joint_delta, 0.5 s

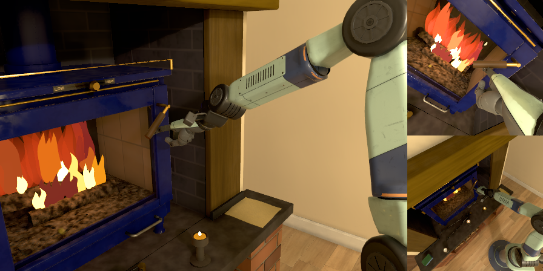R joints 85 22 28 97 18 13 -33, 361 -524 996, 19 -19 -96, 67 -69 27, 0, tips 26 84 87, 29 145 95, 5 40 64, -9 37 58, -21 38 55. Camera 381 382 1332, -10 -95 -30, -99 11 -1

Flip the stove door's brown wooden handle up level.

R399439421465457572597500t501500500i492499501m500500500r500500500l500500500
